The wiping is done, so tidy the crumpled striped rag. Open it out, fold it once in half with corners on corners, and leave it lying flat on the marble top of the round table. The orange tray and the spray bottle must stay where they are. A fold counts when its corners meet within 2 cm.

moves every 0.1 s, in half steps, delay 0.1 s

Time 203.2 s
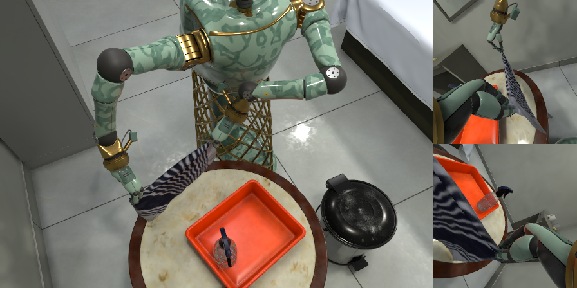C557 R436727351484598487563500423000t513536605i518544606m503540606e443633383 L492726396483596521553491584000t516465605i517455606m504464605e568673405

R506524499 L506526499
R507528494498500500500 L509530494497500497500
R510528491496500499500e477530500 L510528489492502492500
R513528486495500497500 L512528489489502488500
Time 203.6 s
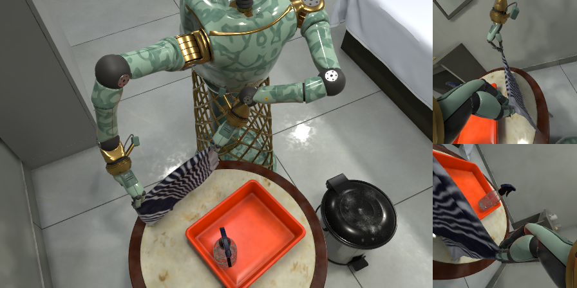C557 R437732350484598487563500423000t513536605i518544606m503540606e441638382 L493731395483597520553491584000t516465605i517455606m504464605e568676406

R517528485495500495500 L515528486488502486500
R520526482495498495500 L518528481488502485500
R522524480495498497500 L518526481486502485500
R523524478495498495500 L521524478485502483500
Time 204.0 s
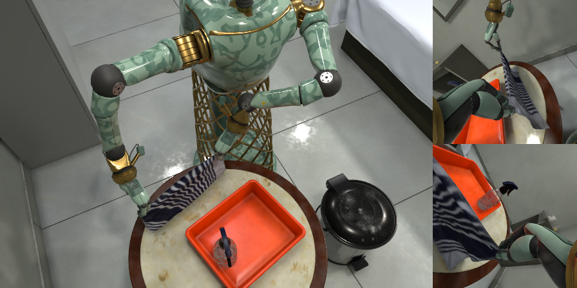C557 R441739345488598483564494423000t513536605i518544606m503540606e436646382 L497739390495599511554493584000t516465605i517455606m504464605e565677406

R525522475493498496500 L525522475485504481500
R527520475493498496500 L525522475485504483500
R528518472495498495500 L524520473483502484500
R531516469495498495500 L527518470483502484500
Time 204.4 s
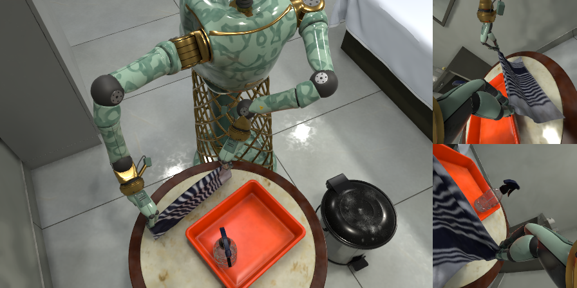C557 R445744339491597479565490424000t513536605i518544606m503540606e435652382 L502743384507600501555495583000t516465605i517455606m504464605e563676405

R535514466493498496500 L533516467485504483500
R534512464493500496500 L534516464485504483500e496506501
R534512464495500495500 L532514465486504485500
R527510475 L525512475486504487500
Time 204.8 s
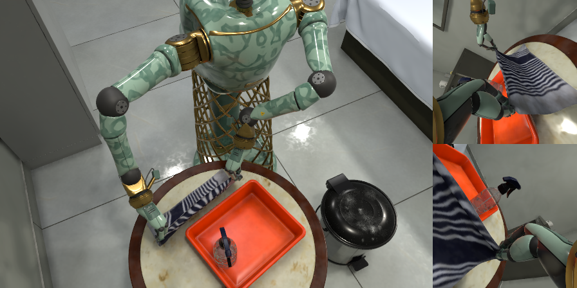C557 R452748331494597475565484425000t513536605i518544606m503540606e437659379 L509747376520597489557498582000t516465605i517455606m504464605e562677405

R518508489497498497500 L514510488489502488500
R505504505495498497500 L503508505492502492500
R496502516 L496506516494502493500
R493504522498500499500 L491506523495500495500
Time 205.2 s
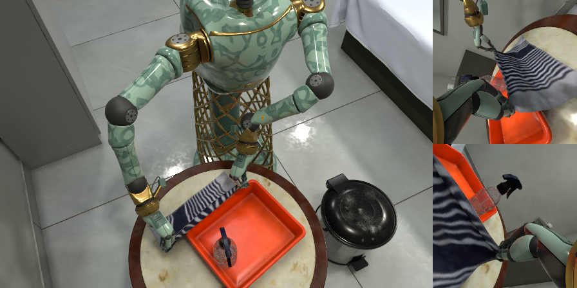C557 R456750327497596472565481426000t513536605i518544606m503540606e440662376 L512750372528594481558500581000t516465605i517455606m504464605e561678406

R494506524 L491506523
R493508522 L493508520
R494510518 L494512518
R496514516 L496518516500502498500
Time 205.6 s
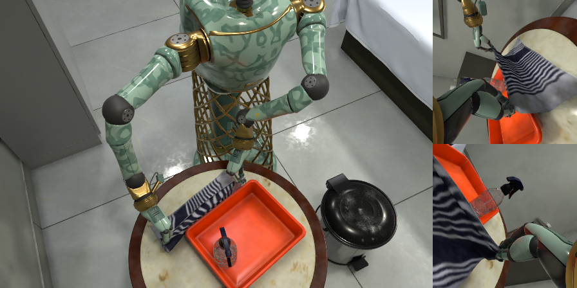C557 R454752332497596471565480427000t513536605i518544606m503540606e438664378 L510752377530593478558500581000t516465605i517455606m504464605e558681407

R496516516 L495518514
R497510511 L497510511500500500500
hold
hold
